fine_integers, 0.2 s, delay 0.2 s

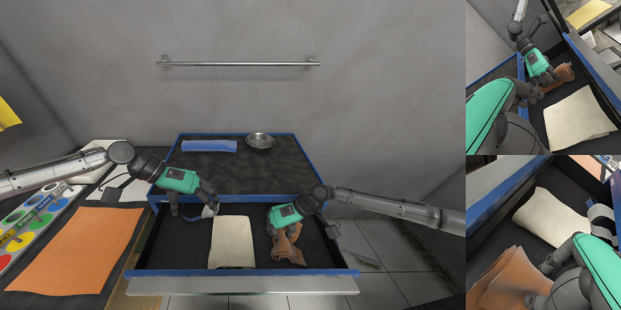R 350 -153 33, -9 0 -100, -1 100 0, 15, tips 18 19 125, 22 50 126, 7 49 127, -13 48 122, -28 61 109. L 348 105 200, -7 -14 -99, -7 99 -14, 95, tips 15 8 124, 21 -102 125, 4 -102 126, -13 -102 121, -28 -100 105. Base. Head 0 36. Camera 100 0 580, 79 0 -61, 0 -100 0
34955,-15337,3325,106,-30509,44,1536,1843,1902,12492,2195,4982,12554,656,4894,12650,-1287,4816,12249,-2762,6143,10855,34844,10550,19995,1064,-30534,2189,9547,1532,845,12420,2095,-10204,12528,422,-10200,12557,-1299,-10228,12137,-2796,-9994,10470,0,0,0,-11,6294

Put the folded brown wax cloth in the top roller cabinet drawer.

34966,-15146,3099,132,-30510,37,61,1779,5110,11575,1933,3342,11869,522,3928,12141,-1262,4737,12155,-2710,6158,10895,34848,10550,19995,1064,-30534,2192,9532,1531,828,12367,2088,-10150,12489,397,-10261,12538,-1294,-10232,12132,-2820,-10127,10388,-16,0,-3,-31,6291
